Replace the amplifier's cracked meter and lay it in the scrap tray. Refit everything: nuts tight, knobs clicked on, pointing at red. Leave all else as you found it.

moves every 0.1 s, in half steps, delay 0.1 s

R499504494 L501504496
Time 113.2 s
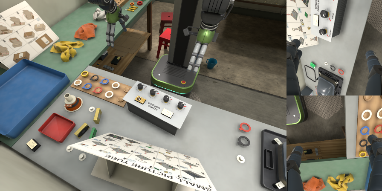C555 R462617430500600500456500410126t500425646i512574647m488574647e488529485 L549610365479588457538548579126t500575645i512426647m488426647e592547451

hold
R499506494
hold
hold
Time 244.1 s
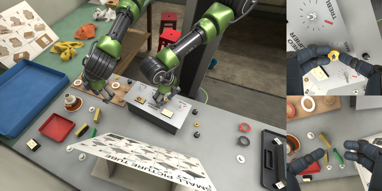C555 R450634343500600500585500447034t500474629i512525631m488525630e495545410 L521646345500600499577500564013t500516629i512486631m488486631e572554381

L499500504502358501500
L499500504502358501500
L498500503502358501500
L498500503500356503500
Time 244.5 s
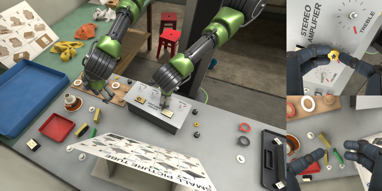C555 R450634343500600500585500447034t500474629i512525631m488525630e495545410 L520646345501600499506501600013t500516629i512486631m488486631e580558382

L498500503500356503500
L498500503500356503500
L498500503499356502500
L498500503499356502500
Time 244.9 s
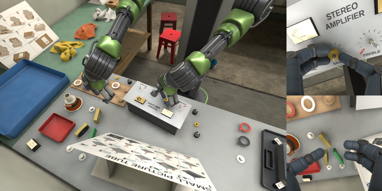C555 R450634343500600500585500447034t500474629i512525631m488525630e495545410 L520646345502600500429501571013t500516629i512486631m488486631e592563390

L498500503498358503500
L499498502498366503500
L499490502498404503500
L498482503498448503500
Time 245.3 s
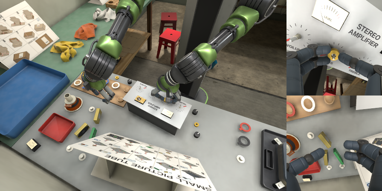C555 R450634343500600500585500447034t500474629i512525631m488525630e495545410 L520646345501600501400501502013t500516629i512486631m488486631e601566399

L498468503
L502460504
L515462506
L535472513498498499500
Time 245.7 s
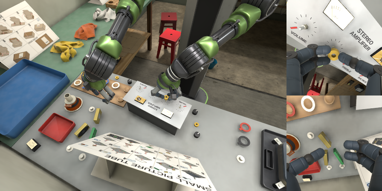C555 R450634343500600500585500447034t500474629i512525631m488525630e495545410 L521639345500600500400500494013t500516629i512486631m488486631e604566402

L567488525498496499500
L593496532500492500500
L615504540500492500500t500495498i500507496
L623508542500490500500
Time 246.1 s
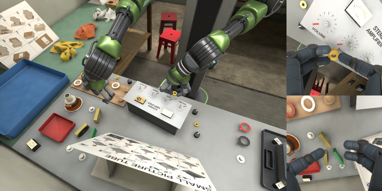C555 R450634343500600500585500447034t500474629i512525631m488525630e495545410 L534638349500600500400500491013t500516629i512486631m488486631e615566411

L619526541498490499500
L607548537498492499500
L576582529
L546608519500496500500
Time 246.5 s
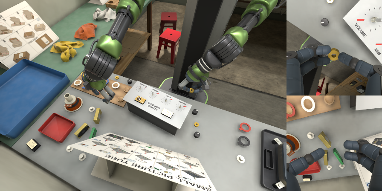C555 R450634343500600500585500447034t500474629i512525631m488525630e495545410 L553644355500600500401500486013t500516629i512486631m488486631e624564423

L520626510
L506628505
L500614503498500499500
L500594503
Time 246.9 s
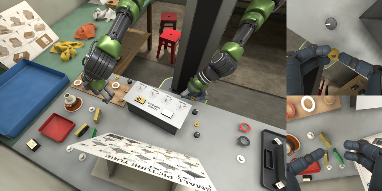C555 R450634343500600500585500447034t500474629i512525631m488525630e495545410 L556666356500600500401500485013t500516629i512486631m488486631e620565418

L500570503
L500552503
L500530503
hold
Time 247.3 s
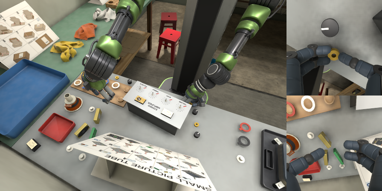C555 R450634343500600500585500447034t500474629i512525631m488525630e495545410 L556676356500600500401500485013t500516629i512486631m488486631e616566413

L499504504
hold
hold
L498502503500502500500t500497500i500504498m500503499
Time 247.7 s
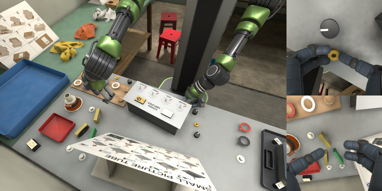C555 R450634343500600500585500447034t500474629i512525631m488525630e495545410 L556676356500600500401500485013t500516629i512486631m488486630e616566413

Lt500499500i500500501m500500501
Lt500501500i500498500m500498500
L500498503500498500500t500503499i500497500m500497500
L500480503t500504499i500496499m500496499
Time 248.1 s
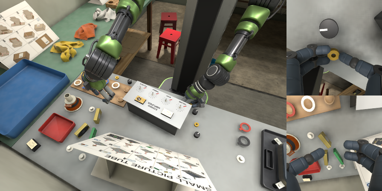C555 R450634343500600500585500447034t500474629i512525631m488525630e495545410 L556676356500600500401500486016t500518629i512484631m488484631e616566413

L500456503t500508500i500491500m500491500
L498424503i500492500
L498398503m500494500
L498378503
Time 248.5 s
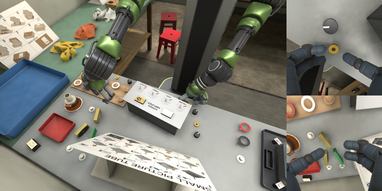C555 R450634343500600500585500447034t500474629i512525631m488525630e495545410 L556665356500600500401500485032t500525629i512476631m488476631e620565418

L500370503
L499366502500502497500
L495368504499506494500i500500499
L480380507495530484500
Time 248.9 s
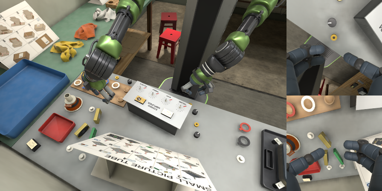C555 R450634343500600500585500447034t500474629i512525631m488525630e495545410 L556643356500600499401500486033t500526629i512475631m488475631e626564425

L464398511490556473500
L449432512484582461500
L440466513480596453500
L436490515478604449500
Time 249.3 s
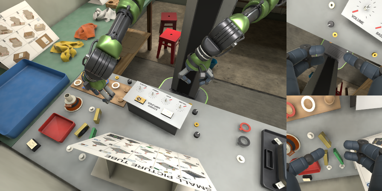C555 R450634343500600500585500447034t500474629i512525631m488525630e495545410 L550629357517598487405520524033t500526629i512475630m488475631e623565417

L436500519478606449500
L437502521476604452500
L440502520469604457500
L443504520460604470500
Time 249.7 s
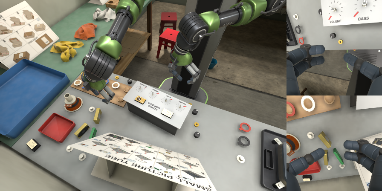C555 R450634343500600500585500447034t500474629i512525631m488525630e495545410 L539629359527587458445550567033t500526629i512475630m488475631e612567408

L446504519452604484500
L448506519446606495500
L450504517446606499500
L452506517446602499500
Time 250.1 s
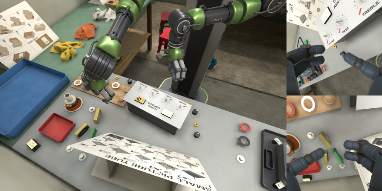C555 R450634343500600500585500447034t500474629i512525631m488525630e495545410 L530629361496567426493574567033t500526629i512475630m488475631e617566408

L455504514450596500500
L462506511460578500500
L471504509470558500500
L482502507483534500500
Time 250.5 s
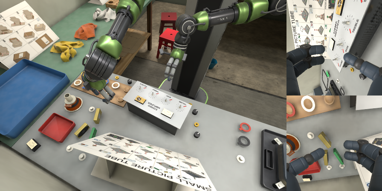C555 R450634343500600500585500447034t500474629i512525631m488525630e495545410 L522629362459548423521588543033t500526629i512475630m488475631e624566409

hold
hold
hold
hold
Rt500498502i500502502m500502502
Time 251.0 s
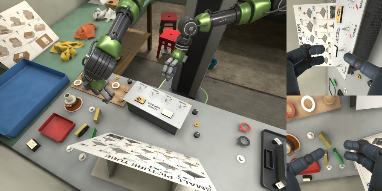C555 R450634343500600500585500447034t500474629i512525631m488525630e495545410 L521629362453545424524589538033t500526629i512475630m488475631e625565409

Rt500487511i500512510m500512510
Rt500469517i500530516m500530517
Rt500460514i500537514m500537514
Rt500467505i500531506m500531506 L499502504
hold
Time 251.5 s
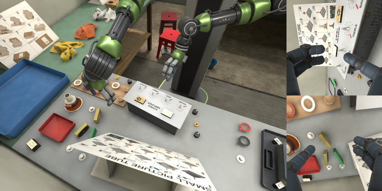C555 R450634343500600500585500447104t500438647i512559648m488559648e495545410 L521629362453545424524589538033t500526629i512475630m488475631e625565409

Rt500492499i500510499m500510499
Rt500496499i500506499
hold
Lt500497503i500503502m500503502
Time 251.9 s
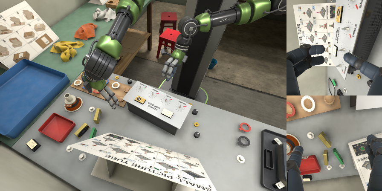C555 R450634343500600500585500447126t500425645i512574647m488574647e495545410 L521629362453545424524589538033t500526629i512475630m488475631e625565409

hold
hold
Lt500497502i500503501m500503501
Lt500497502i500503501m500503501
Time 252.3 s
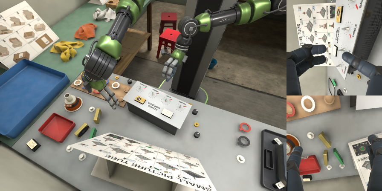C555 R450634343500600500585500447126t500425645i512574647m488574647e495545410 L521629362453545424524589538027t500522632i512478632m488478633e625565409

Lt500497502i500503501m500503501
Lt500497502i500503501m500503501
Lt500497502i500503501m500503501
Lt500497502i500503501m500503501
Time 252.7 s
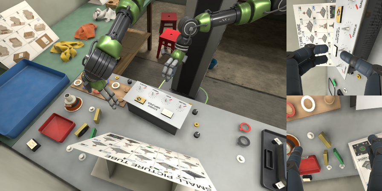C555 R450634343500600500585500447126t500425645i512574647m488574647e495545410 L521629362453545424524589538020t500519635i512482634m488482634e625565409

Lt500497502i500503501m500503501
Lt500497502i500503501m500503501
Lt500499502i500503501m500503501
Lt500501502i500503501m500503501
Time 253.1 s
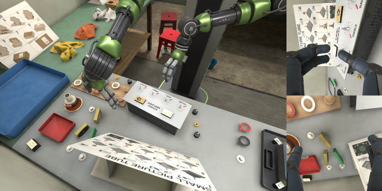C555 R450634343500600500585500447126t500425645i512574647m488574647e495545410 L521629362453545424524589538014t500516638i512485635m488485635e625565409

Lt500502503i500503501m500503501
L499504502t500509507i500511502m500511502
L497520500i500511502m500511502
L497540498t500506504i500508503m500507503
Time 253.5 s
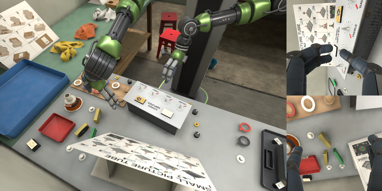C555 R450634343500600500585500447126t500425645i512574647m488574647e495545410 L521630362453545424524589538013t500523644i512493638m488493638e625566409

L495566496i500501505m500500505
L493580492i500497505m500497505
L486570482i500494505m500495505
L482546474500502500500i500495504m500495504
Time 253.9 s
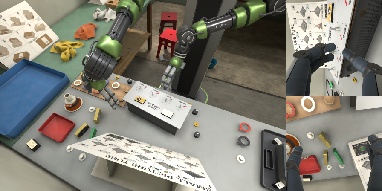C555 R450634343500600500585500447126t500425645i512574647m488574647e495545410 L520641360453545424524589538016t500525645i512493643m488492644e620566408

L480514473i500496503m500497503
L482496477
L484486478
L484486478
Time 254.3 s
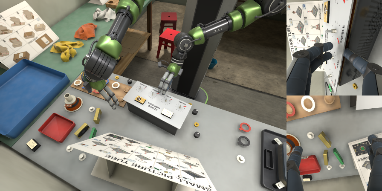C555 R450634343500600500585500447126t500425645i512574647m488574647e495545410 L517642355453545424524589538021t500526646i512489646m488489647e616566408

L482488477
L481492476t500498500
L485496484t500497500
Lt500495499
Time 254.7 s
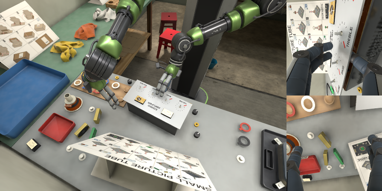C555 R450634343500600500585500447126t500425645i512574647m488574647e495545410 L514641351453545424524589538021t500527646i512489646m488489647e613567408

Lt500494499
Lt500494499
Lt500495499
hold
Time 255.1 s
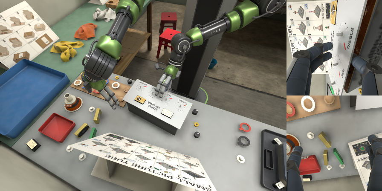C555 R450634343500600500585500447126t500425645i512574647m488574647e495545410 L514641351453545424524589538018t500524645i512489646m488489647e613567408

Lt500499498i500514492m500514492
Lt500501499i500520489m500520489
Lt500504499i500518489m500518489
Lt500505501i500512490m500512490
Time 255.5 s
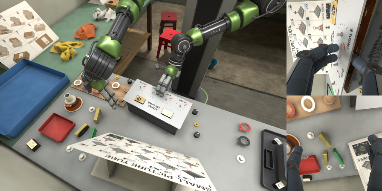C555 R450634343500600500585500447126t500425645i512574647m488574647e495545410 L514641351453545424524589538003t500526645i512506637m488506637e613567408

Li500507491m500507491
Lt500500502i500505492m500505492
Lt500495501i500504492m500504492
Lt500491500
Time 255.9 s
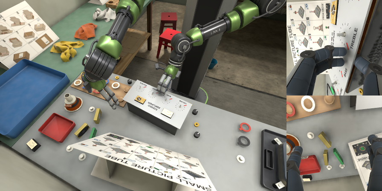C555 R450634343500600500585500447126t500425645i512574647m488574647e495545410 L514641351453545424524589538000t500529647i512514626m488514626e613567408

Lt500488499
Lt500488497m500501498
L499500502t500489496i500501499m500501497
Lt500490494i500502497m500503495
Lt500491494i500503497m500504495
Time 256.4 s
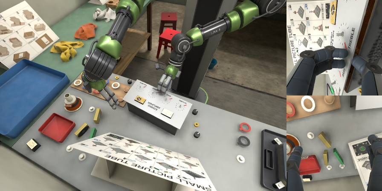C555 R450634343500600500585500447126t500425645i512574647m488574647e495545410 L514641351453545424524589538000t500525646i512514623m488514623e613567408

Lt500491494i500504497m500505495
Lt500491496i500505498m500506496
Lt500479498i500504499m500506497
Li500504501m500505499
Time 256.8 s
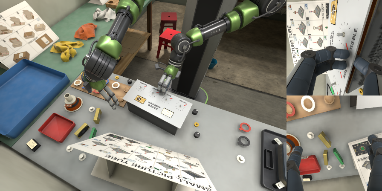C555 R450634343500600500585500447126t500425645i512574647m488574647e495545410 L514641350453545424524589538000t500526645i512516622m488516622e613567408

Li500502502m500504500
Li500503500m500504498
Li500503498m500504496
Li500503496m500504494
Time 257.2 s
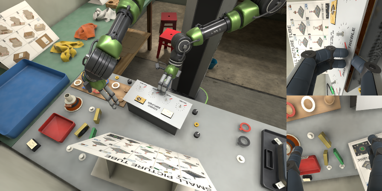C555 R450634343500600500585500447126t500425645i512574647m488574647e495545410 L514641351453545424524589538000t500525648i512515625m488515625e613567408

hold
hold
hold
Li500505490m500505491
Li500506489m500506489
